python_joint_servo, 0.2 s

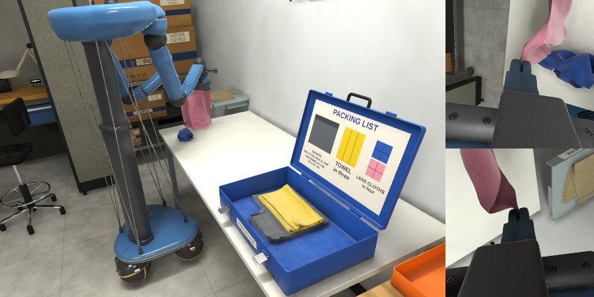R joints -8 14 110 5 -93 -130, 595 -126 310, 49 16 -86, 53 72 44, 2. L joints -44 6 118 -29 -107 -9, 447 -1 300, 49 16 -86, -54 -72 -44, 2. Torso joints 836. Base. Camera -1091 -1414 850, 73 52 -43, 55 -83 -7
right.servo_j([-0.131, 0.246, 1.911, 0.095, -1.624, -2.272])
right.gripper.move(0.002)
left.servo_j([-0.776, 0.113, 2.055, -0.499, -1.861, -0.156])
left.gripper.move(0.002)
torso.move(0.836)
base.move(0.000, 0.000, 0.000)

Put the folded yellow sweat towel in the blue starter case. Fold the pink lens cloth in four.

right.servo_j([-0.151, 0.206, 2.002, 0.100, -1.617, -2.246])
right.gripper.move(0.001)
left.servo_j([-0.808, 0.066, 2.144, -0.568, -1.878, -0.174])
left.gripper.move(0.003)
